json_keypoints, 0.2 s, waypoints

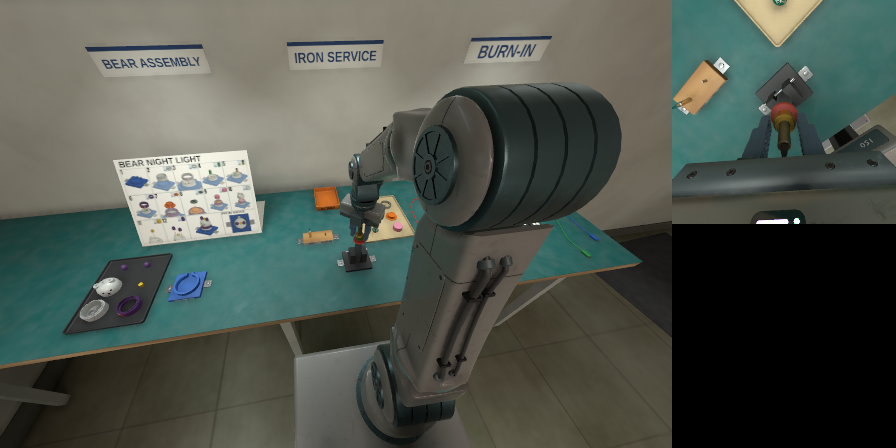R 432 2 140, 0 0 -100, -60 -80 0, 31. Camera 3 138 642, 69 -10 -72, -15 -99 0
{"arm": {"points": [431.7, 1.6, 260.4, 447.3, 22.0, 140.4, 416.9, -18.9, 140.3]}}

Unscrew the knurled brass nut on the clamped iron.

{"arm": {"points": [431.7, 1.6, 263.8, 450.1, 25.7, 143.9, 414.2, -22.4, 143.8]}}
